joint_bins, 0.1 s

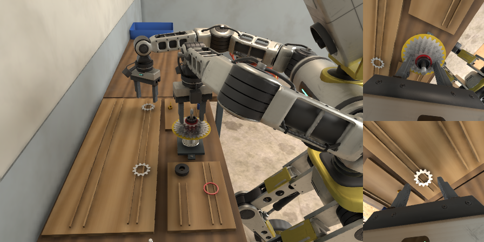R joints 101 29 -111 47 107 -86 -49, 597 -289 69, 0 0 -100, 90 -43 0, 69. L joints 113 0 -103 80 115 -83 0, 415 -67 120, -1 1 -100, -97 -25 1, 55. Torso joints 294. Base. Camera 428 584 554, 2 -82 -57, -100 -4 1

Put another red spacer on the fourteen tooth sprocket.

125 130 128 133 125 134 131 161 128 128 128 128 128 128 128 127 128 128 128 128
